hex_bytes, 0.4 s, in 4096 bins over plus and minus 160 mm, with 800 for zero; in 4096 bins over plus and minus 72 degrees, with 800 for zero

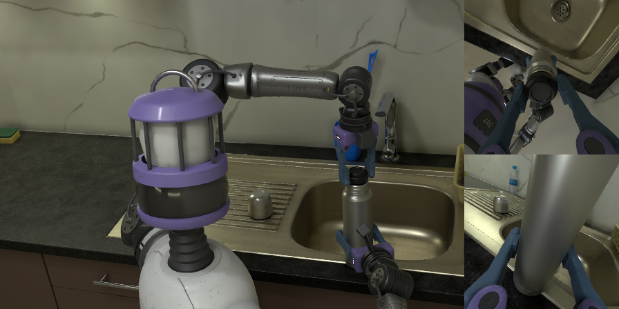R 188 964 1315, -17 10 98, 99 0 17, 65. L 190 796 1311, 0 100 0, 92 0 39, 47. Camera 1900, -5 48 88, 99 11 0

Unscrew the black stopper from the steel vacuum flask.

8008008008008008007248028047F17FF80353A5C4
